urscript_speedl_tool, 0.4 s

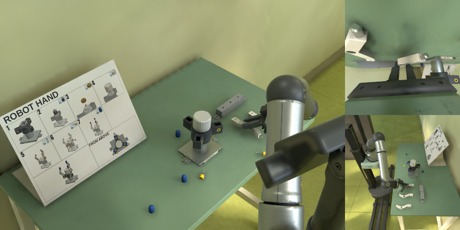R 270 1038 1156, -76 57 30, -35 2 -93, 16. Base. Camera 1073, 0 65 76, 100 0 0

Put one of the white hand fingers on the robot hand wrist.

speedl(in_tool([-0.115, 0.089, -0.088, 0.05, 0.11, -1.16]), a=5)
rq_move(254)
set_base([0.000, 0.000, 0.000])
